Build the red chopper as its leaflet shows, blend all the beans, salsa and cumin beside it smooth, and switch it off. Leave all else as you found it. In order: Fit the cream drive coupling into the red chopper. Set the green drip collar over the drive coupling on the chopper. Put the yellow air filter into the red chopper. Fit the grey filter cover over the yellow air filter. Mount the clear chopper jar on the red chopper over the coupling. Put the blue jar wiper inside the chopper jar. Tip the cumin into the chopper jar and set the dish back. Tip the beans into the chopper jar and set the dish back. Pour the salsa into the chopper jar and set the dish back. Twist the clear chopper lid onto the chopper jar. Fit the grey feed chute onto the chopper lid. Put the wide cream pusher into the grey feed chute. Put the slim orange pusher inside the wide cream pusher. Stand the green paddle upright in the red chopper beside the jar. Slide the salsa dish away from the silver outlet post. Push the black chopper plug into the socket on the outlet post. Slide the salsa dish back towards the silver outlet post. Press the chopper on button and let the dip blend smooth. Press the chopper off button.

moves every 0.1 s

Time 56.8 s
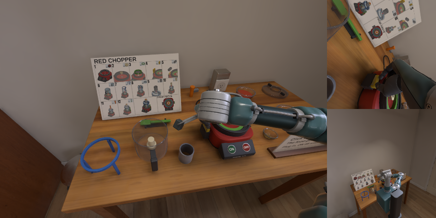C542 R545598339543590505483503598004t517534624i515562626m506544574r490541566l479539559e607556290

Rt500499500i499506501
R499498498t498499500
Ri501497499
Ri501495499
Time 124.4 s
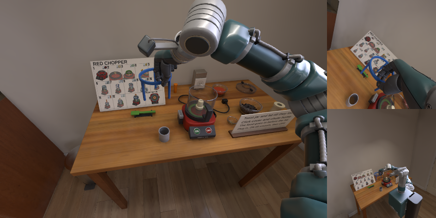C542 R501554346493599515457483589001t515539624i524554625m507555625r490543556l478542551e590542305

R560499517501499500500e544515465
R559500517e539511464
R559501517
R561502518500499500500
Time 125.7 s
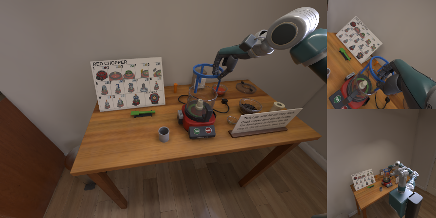C542 R554557362492598515455483588001t516539624i524554625m507555625r490543556l478542551e614552278

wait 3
R498499498500499500500
hold
R498499498
hold
hold
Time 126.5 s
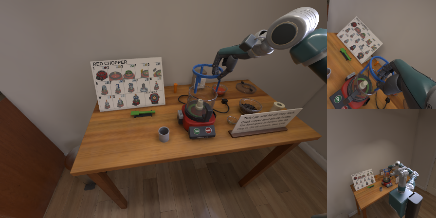C542 R554557362492598515454483587001t516539624i524554625m507555625r490543556l478542551e614552278

R499502499501501500500
R499505498501502500500
R500510498501503501500
R500514498501503501500
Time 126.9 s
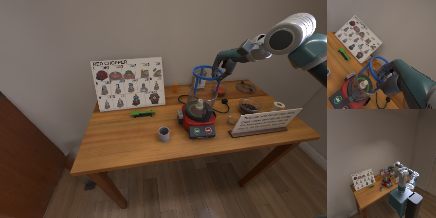C542 R554560362492598516457482588001t516539624i524554625m507555625r490543556l478542551e615552277

R500516498
R499516498
R498519499
R499524499
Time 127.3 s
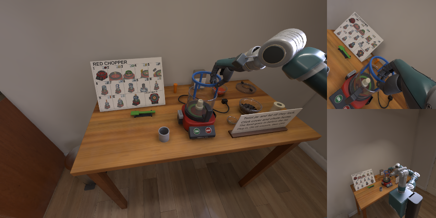C542 R554567362492598517458481589001t516539624i524554625m507555625r490543556l478542551e616554274

R499526499
R499526498500500501500
R499523499
R499520499
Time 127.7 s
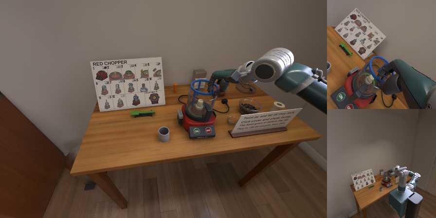C542 R554578362491598517458481589001t516539624i524554625m507555625r490543556l478542551e618556271

R499514499
R499509498
R499503499
hold
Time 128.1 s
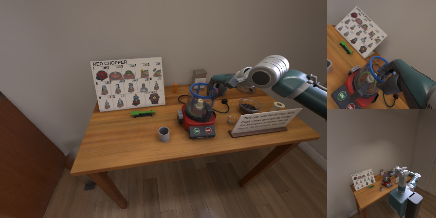C542 R554581362491598517458481589001t516539624i524554625m507555625r490543556l478542551e618557270

hold
hold
R499502498
R499505498
R499507499500500499500
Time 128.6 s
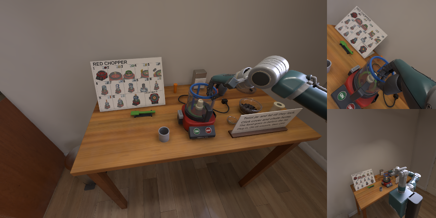C542 R555582362491598517458481589001t516539624i524554625m507555625r490543556l478542551e618557270

R499509499t505525489i496485493m499486492
hold
hold
hold
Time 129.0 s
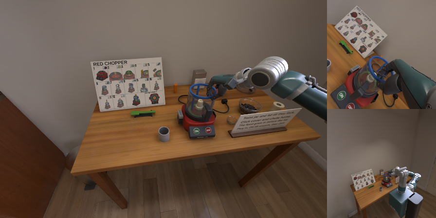C542 R555582363492598518458480589000t517540623i525555625m510555625r490543556l478542551e618557271

Rt503518492i496488495m496488493
Rt501506498i499496499m498496498
Rt500499500i500501500m500501500
Rt500498500i501501500m501501500
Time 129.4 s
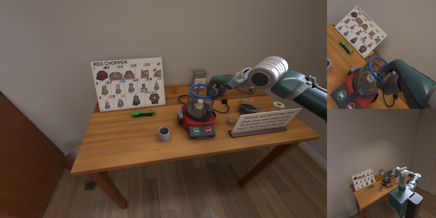C542 R555582363492598518458481589001t516540623i524556626m509556625r490543556l478542551e618557271

Rt500497500i500501499m501501499
Rt500496500i500501499m500501499
Rt500492501i500505499m500506499r500499501l500499501
Rt499487503i500508500m499508500r500499502
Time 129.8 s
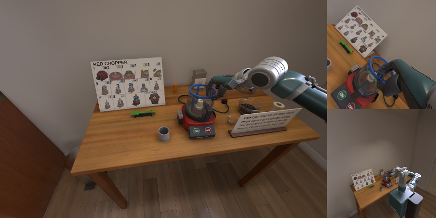C542 R555582363492598517458481589004t516540622i525558625m510559625r490543556l478542551e618557271

Rt499484503i499507500m498506500r500498506l501498505
Rt499483504i499503501m497502501r500499504l501499503
Rt499481504i499500500r500497504l501499506
Rt499480504r500498503l500499504
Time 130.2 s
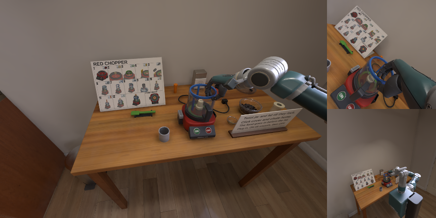C542 R555582363492598518458480589014t516536622i524565626m507565625r490541561l479540555e619557270

Rt499479504i500499500m499499500r500499503l500499504
Rt499478504r500500502
Rt499476504r500500502
Rt500497501r500500502
